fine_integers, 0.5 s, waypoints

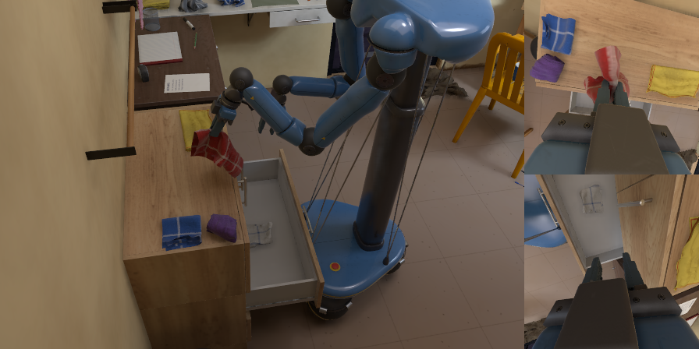R 350 -181 844, 27 0 -96, 96 0 27, 40. L 573 41 1051, 44 -1 -90, 1 -100 1, 12. Base. Camera 643 1333 2124, -13 -70 -71, -98 17 1
34993,-18117,84420,20724,20796,2819,3994,57338,4085,105126,30527,120,7038,1205,0,0,0

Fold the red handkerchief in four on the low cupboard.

34987,-18117,84423,20724,20795,2818,3994,60493,3720,101007,30672,118,6655,637,11,-6,0
